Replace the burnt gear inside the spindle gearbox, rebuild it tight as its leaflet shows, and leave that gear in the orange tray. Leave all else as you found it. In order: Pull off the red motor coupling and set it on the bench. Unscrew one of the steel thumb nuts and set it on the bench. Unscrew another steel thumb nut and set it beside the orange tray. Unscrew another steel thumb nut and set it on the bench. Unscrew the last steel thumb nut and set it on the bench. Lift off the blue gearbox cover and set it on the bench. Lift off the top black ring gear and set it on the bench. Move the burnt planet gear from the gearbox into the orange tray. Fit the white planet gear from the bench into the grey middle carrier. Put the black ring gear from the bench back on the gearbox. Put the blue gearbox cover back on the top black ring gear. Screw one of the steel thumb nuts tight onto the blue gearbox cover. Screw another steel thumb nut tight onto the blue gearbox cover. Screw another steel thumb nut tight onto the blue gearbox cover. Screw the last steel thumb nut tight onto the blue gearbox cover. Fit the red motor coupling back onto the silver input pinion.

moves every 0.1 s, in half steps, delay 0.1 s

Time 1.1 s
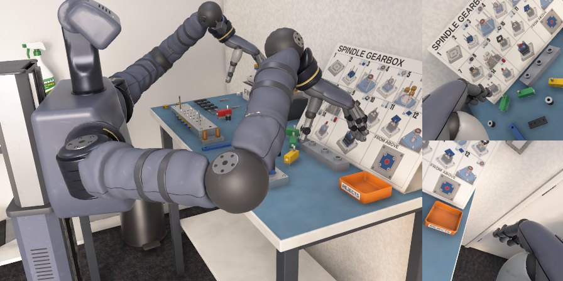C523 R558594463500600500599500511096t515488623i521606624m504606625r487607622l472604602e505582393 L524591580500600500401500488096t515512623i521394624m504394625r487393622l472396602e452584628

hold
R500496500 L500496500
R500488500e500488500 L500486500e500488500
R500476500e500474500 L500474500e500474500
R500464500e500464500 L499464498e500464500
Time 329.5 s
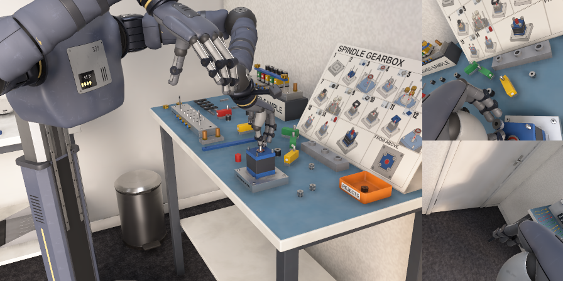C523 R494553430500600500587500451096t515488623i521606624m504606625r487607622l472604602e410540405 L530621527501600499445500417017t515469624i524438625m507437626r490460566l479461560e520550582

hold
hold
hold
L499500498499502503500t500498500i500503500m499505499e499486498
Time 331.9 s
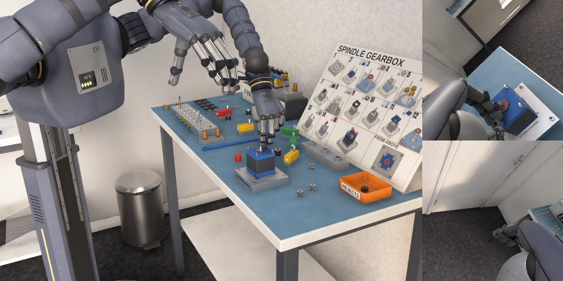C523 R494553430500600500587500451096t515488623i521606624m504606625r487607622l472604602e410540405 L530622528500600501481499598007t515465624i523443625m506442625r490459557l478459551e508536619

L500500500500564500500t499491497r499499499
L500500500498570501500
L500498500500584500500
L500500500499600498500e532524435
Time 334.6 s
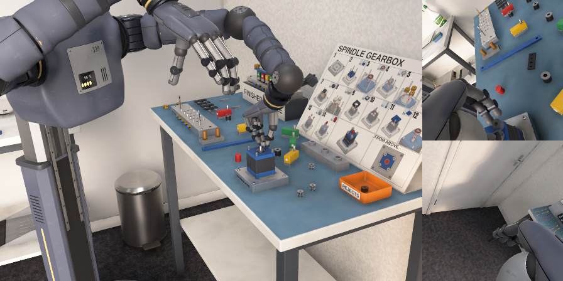C523 R494553430500600500587500451096t515488623i521606624m504606625r487607622l472604602e410540405 L531622528500600500557500418018t513470624i524436626m506439624r490458556l478458551e520549574

Lr500501504l500501503
Ll501502504
L500498500r500500502l501501503
L500496500l501501504
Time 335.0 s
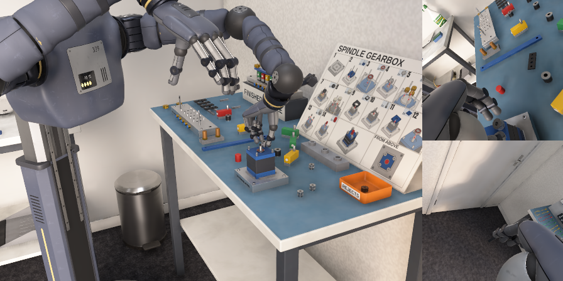C523 R494553430500600500587500451096t515488623i521606624m504606625r487607622l472604602e410540405 L530622527500600500557500418023t515472624i524434626m506434625r490459562l478460556e520549574

L500490500r500500502l501500502
L500482500500498500500r500500502l500500502e499482498
L513474490500476500500
L530468473500446500500
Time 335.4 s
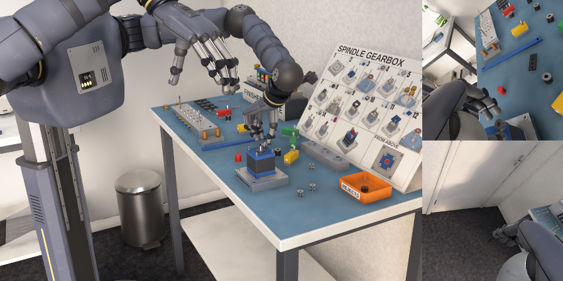C523 R494553430500600500587500451096t515488623i521606624m504606625r487607622l472604602e410540405 L531619527500600500557500418023t515472624i524434626m506434625r490459565l479461559e520547574

L549478457500422500500
L562494448500408500500
L568502442500404500500e490532439
L568504442500402500500e485532435
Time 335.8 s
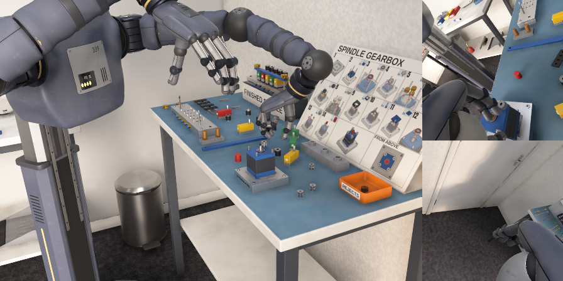C523 R494553430500600500587500451096t515488623i521606624m504606625r487607622l472604602e410540405 L540615519500600500591500460023t515472624i524434626m506434625r490459565l478461560e519551567

L562510448501402497500e487532443
L554520454501402497500
L543534463499402498500
L535548473499402498500
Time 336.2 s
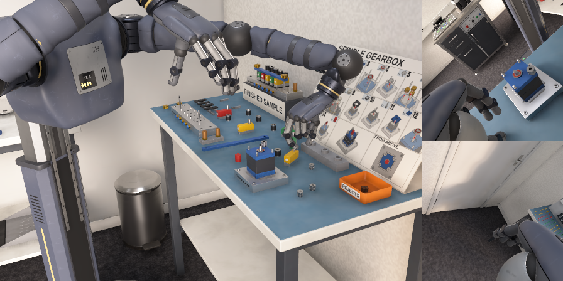C523 R494553430500600500587500451096t515488623i521606624m504606625r487607622l472604602e410540405 L554617507499600501595500533023t515472624i524434626m506434625r490459565l478461560e516558555

L524560486499406498500e518508603
L512568493498410497500e516506607
L502562496498426497500e508508586
L497546499499448498500e501504557
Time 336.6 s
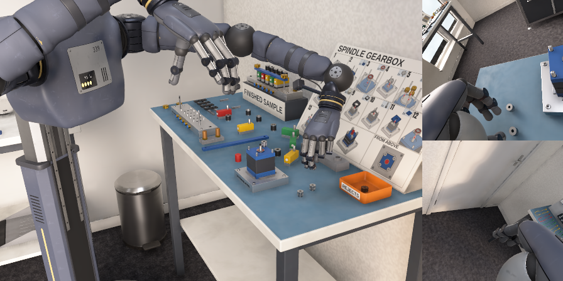C523 R494553431500600500587500451096t515488623i521606624m504606625r487607622l472604602e410540405 L559630503499600501550499587023t515472624i524434626m506434625r490459565l478461560e520561573

L498526501499472498500
hold
hold
L498500501
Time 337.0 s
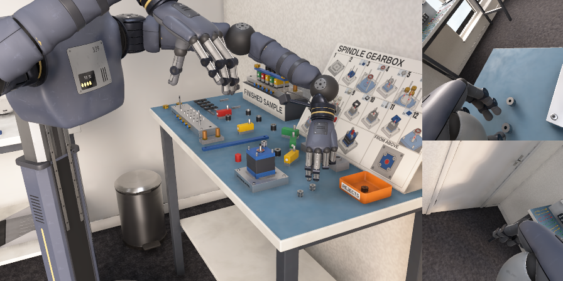C523 R494553430500600500587500451096t515488623i521606624m504606625r487607622l472604602e410540405 L559636502500600501526500596023t515472624i524434626m506434625r490459565l478461560e520561580

L498502501
L498516501
L500532500
L500538500
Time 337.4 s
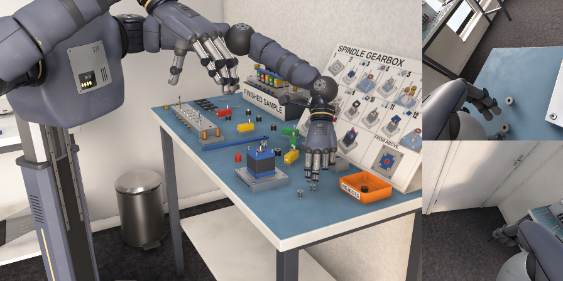C523 R494553430500600500587500451096t515488623i521606624m504606625r487607622l472604602e410540405 L559637503500600500527500596023t515472624i524434626m506434625r490459565l478461560e520562580

L500532500
L500518500
hold
hold
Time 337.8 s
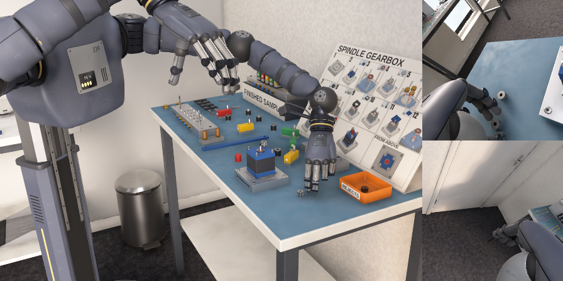C523 R494553430500600500587500451096t515488623i521606624m504606625r487607622l472604602e410540405 L559644503500600500527500596023t515472624i524434626m506434625r490459565l478461560e519567578

Lt500498500i500504500m501503500
Lt500496500i500506500m501505500
Li500506500m500505500
Lt500497501i500506500m500505500
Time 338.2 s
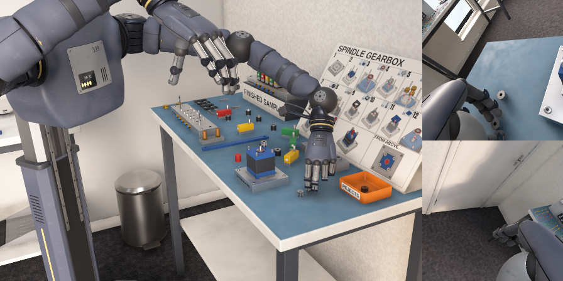C523 R494553430500600500587500451096t515488623i521606624m504606625r487607622l472604602e410540405 L559644503500600500527500596017t515469624i524438626m507437625r490459565l478461560e519567578

Lt500497501i500506500m500505500
Lt500496500i500507500m500505500
Lt500493500i500507500m500506500
Lt500495499i499503499m500502499
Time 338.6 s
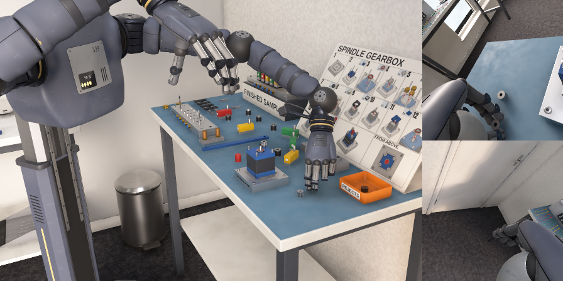C523 R494553430500600500587500451096t515488623i521606624m504606625r487607622l472604602e410540405 L559644503500600500527500596009t515467625i525445627m507442626r490459565l478461560e519567578

Lt501490497i498503498m499503498r500500499l501500498
Lt501486495i498505497m499505497r500500497
Lt502485495i499503497l501499497
L500490500t502490497i500501498m500503498r500500497
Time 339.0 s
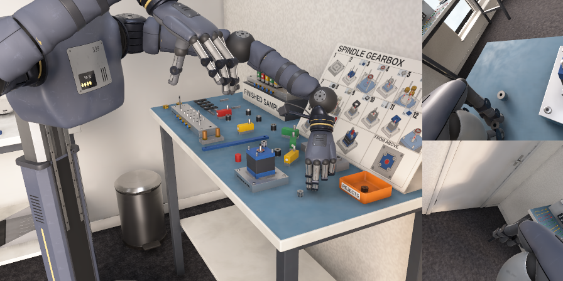C523 R494553430500600500587500451096t515488623i521606624m504606625r487607622l472604602e410540405 L559644503500600500527500596006t514466625i524447626m506443626r490459564l479461558e519567578

L500476500500498500500i499503497m500504498r500500497l501499497
L500462500500478500500i499505498e504462530
L500458500500456500500r500499497l500500498e503442545
L498454501500442500500m500506497l500500498e502430543
